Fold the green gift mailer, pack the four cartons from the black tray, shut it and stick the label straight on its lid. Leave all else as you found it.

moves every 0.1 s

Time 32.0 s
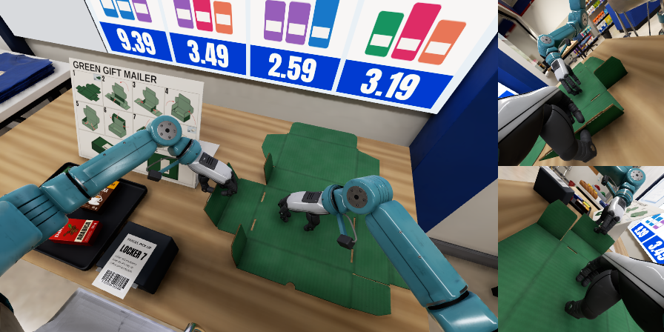C550 R527649325500600501414499551041t516518624i521575626m504575625e577603249 L479640341512599497404512523010t517477606i519448608m506457574e406593297 E519550

Lt501495500
Lt501495500
hold
Rt502502500 Lt500498499i501502499
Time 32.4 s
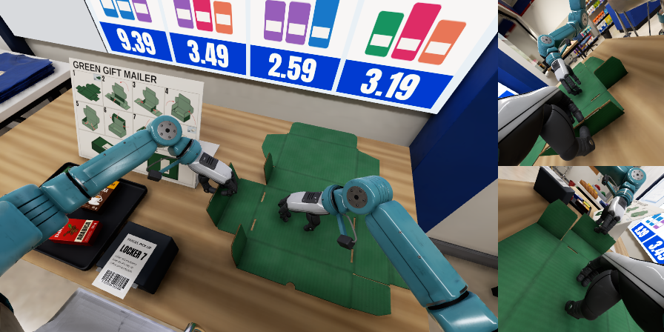C550 R527649325500600501414500551041t516519624i521576625m504575625e577603249 L479640341512599497404512523004t518471606i519448608m506457574e406593297 E519550

Lt500497498i501505497m500500497
Ri500500501 Lt500495497i501506496
Rt502502501 Lt500496498m500500497
Ri501499501 Lt500494499i501506498m500500497
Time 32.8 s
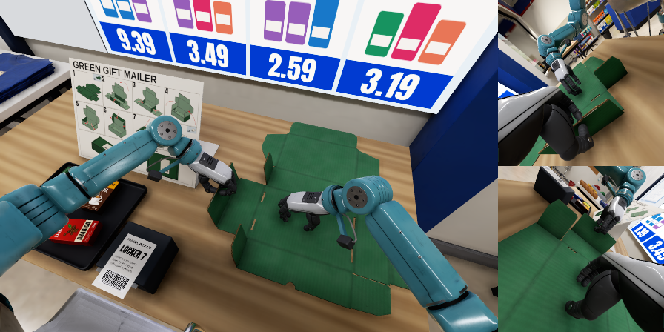C550 R527649325500600501414499551041t516519624i521575625m504575625e577603249 L479640341512599497404512523000t518468605i520452605m506457571e406593297 E519550

Rt502502501 Li501506497m500500497
Li501507496m500500497
Lt501495497m500500497
Rt501501500 Lm500500497
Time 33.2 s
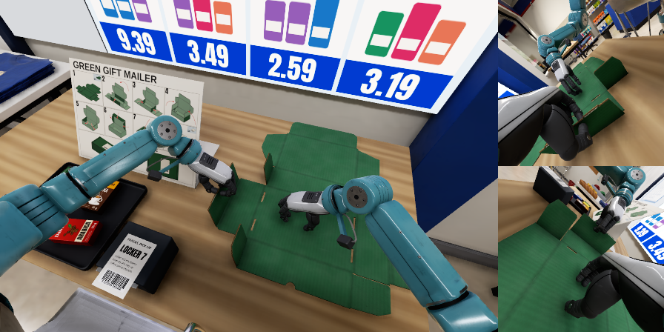C550 R527649325500600501414500552041t516519625i521575626m504575625e577603249 L479640341512599497404513523000t518466606i520452607m506456567e406593297 E519550

L499502501
Lm500500497
hold
Ri500500499
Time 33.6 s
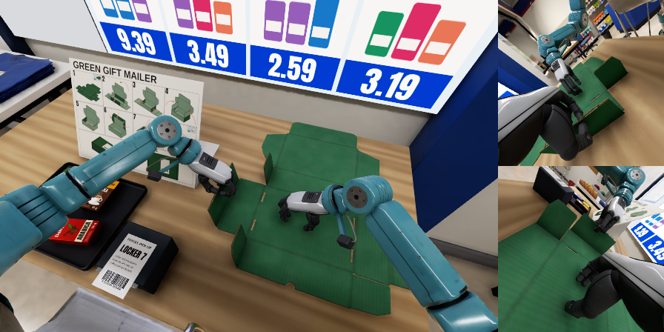C550 R527649325500600501414500552041t516519625i521575626m504575625e577603249 L479640341512599497404513523000t518465606i520451607m506456563e406593297 E519550

Rt500501499 Lm500499499
L500501501500500501500
L502496500501500503500
L505489499502500506500
Rt501501501i500501501 L509480498502500510500
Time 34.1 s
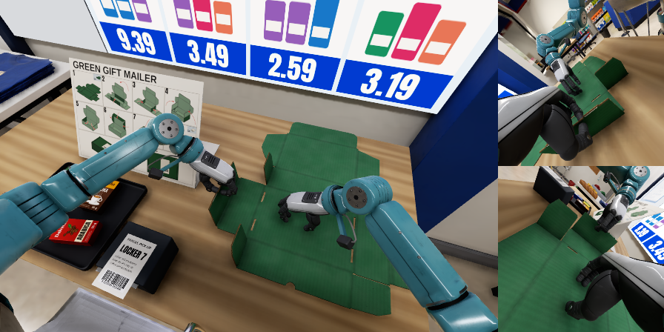C550 R527649325500600501414500552041t515519624i521575625m504575625e577603249 L480638340508600499403508524000t518465606i520451607m506456563e406592298 E519550

L514474496503500513500
L519473494503499514500
L521476493503499513500
L518482495502500510500
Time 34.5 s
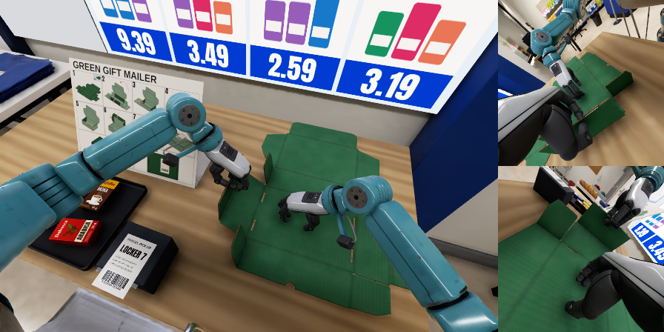C550 R527649325500600501414500552041t515519624i521574625m504575625e577603249 L486627338488599503403488523000t518465606i520451607m506456563e412588306 E519550

L511490497501500505500
L496502502500500498500
Ri500502500 L483513506498500492500
L480518508497500489500
